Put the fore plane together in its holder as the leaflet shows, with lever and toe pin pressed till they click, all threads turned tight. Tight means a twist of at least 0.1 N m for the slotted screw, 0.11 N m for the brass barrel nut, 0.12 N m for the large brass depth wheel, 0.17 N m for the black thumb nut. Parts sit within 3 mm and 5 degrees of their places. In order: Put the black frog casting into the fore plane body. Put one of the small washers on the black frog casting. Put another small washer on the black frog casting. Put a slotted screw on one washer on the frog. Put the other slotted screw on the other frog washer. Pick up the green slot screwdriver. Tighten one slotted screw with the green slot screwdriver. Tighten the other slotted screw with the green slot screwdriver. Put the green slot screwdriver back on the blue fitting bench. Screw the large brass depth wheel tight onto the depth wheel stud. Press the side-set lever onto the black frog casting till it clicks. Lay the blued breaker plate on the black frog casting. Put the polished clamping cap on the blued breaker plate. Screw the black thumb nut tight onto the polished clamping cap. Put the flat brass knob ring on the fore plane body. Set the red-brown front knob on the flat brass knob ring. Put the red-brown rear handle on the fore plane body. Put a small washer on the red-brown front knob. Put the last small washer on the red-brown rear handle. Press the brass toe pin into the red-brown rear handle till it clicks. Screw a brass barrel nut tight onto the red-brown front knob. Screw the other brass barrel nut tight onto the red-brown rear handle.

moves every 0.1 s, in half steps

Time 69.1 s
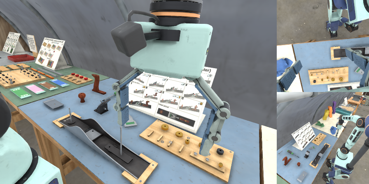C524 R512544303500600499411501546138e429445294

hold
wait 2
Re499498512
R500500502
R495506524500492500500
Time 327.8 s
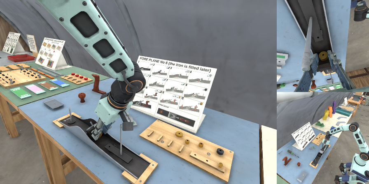C524 R470591363461588529440500420033e454472291

R495528491
R497552496
R500546502
R503518508
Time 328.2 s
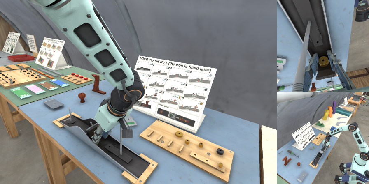C524 R470598362461587530440501420033e457475292

R503478508
R503454504502500498500
R500474498509500493500
R497504494515500490500
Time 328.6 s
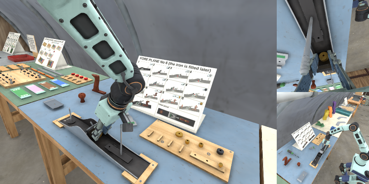C524 R470593363463587531441504420033e455472291

R497512492520500486500e497482471
R499506494520500486500e498482469
R498500498511502491500
R500500498502500496500
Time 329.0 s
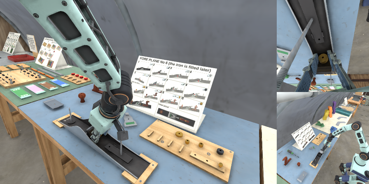C524 R470594362471586542441519421033e455469285

hold
R500500500500500500500
hold
R498500500500500500467
hold
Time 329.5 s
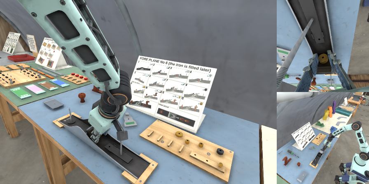C524 R470594362471586543441519421032e455469285

R498500498
R498500498
R498500498498500502500
R498500500491500509500
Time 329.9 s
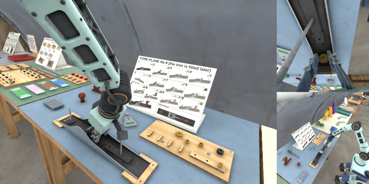C524 R470594362471586542441519421030e455469285

R500500500484498514500
R500500500480498516500
R498502500482500512500
R498502500487500509500
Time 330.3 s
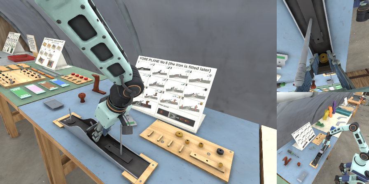C524 R470594363462587531440502420029e455473292

R498502500491500507500
R498504498493500505500
hold
hold
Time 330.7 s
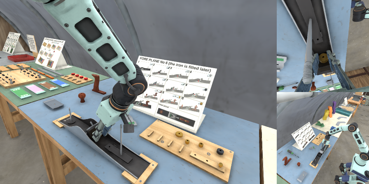C524 R470594363460587527440498420029e455474293

R500500500500500500500
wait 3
R500500500500500500510
R500500500500500500506
hold
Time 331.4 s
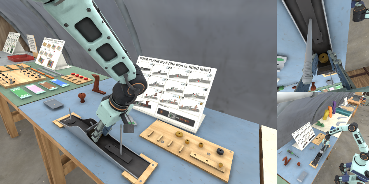C524 R470594363460587527440498420035e455474293

hold
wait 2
R507480495498500502500
R516456488
R518432486502500496500
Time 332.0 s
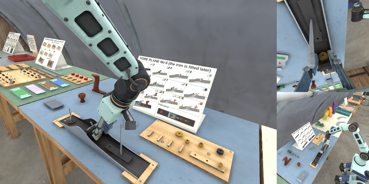C524 R472589361459587526440497420035e455473292

R513416491505500493500
R503412510501500490500
R495422538497500488500
R487456571492500481500
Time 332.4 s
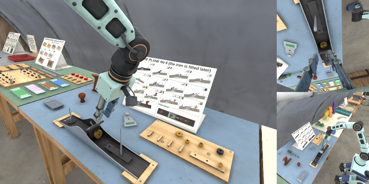C524 R473571364467590528440503420035e446464287

R483490595491500477500
R481504609491500475500
R481508609491500473500
R482516603491500473500
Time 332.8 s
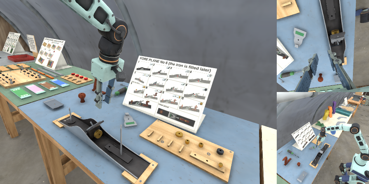C524 R469570386484596521441508420035e438469301

R480528602491500473500
R483544595493502475500
R485556589493502475500
R490556569494500481500
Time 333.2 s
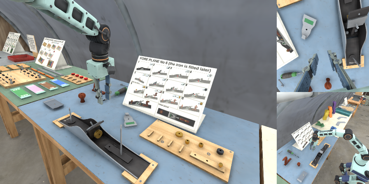C524 R466576404500599515442512419035e430483319

R492548547497500488500
R497526522501500492500
hold
hold
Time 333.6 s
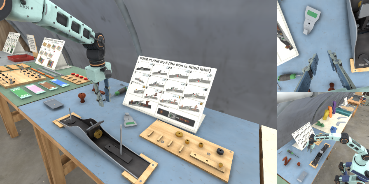C524 R464584413509599513444515419035e428490325

hold
hold
B504503500
B510507500
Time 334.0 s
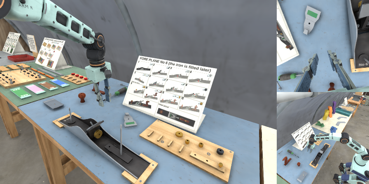C524 R464584413509599513444516419035e428490326

B517512500
B524517500
B530522500
B536526500
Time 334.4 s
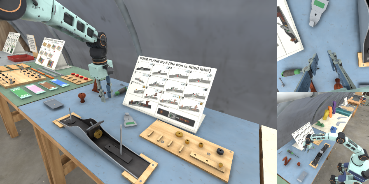C524 R464584426509599513444516419035e428490338

B540528500
B545532500
B547533500
B550536500
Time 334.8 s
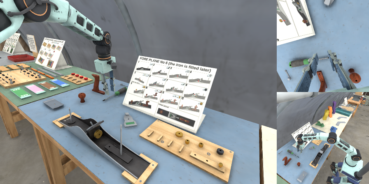C524 R465584450509599513444516419035e428490362

B550536499
B551537499
B549535500
B547534500
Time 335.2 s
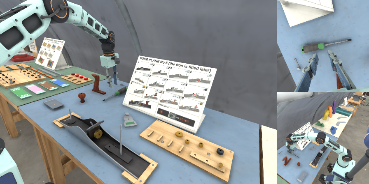C524 R465584474509599513444516419035e429490389

B544531500
B541529500
B536526500
B531522500
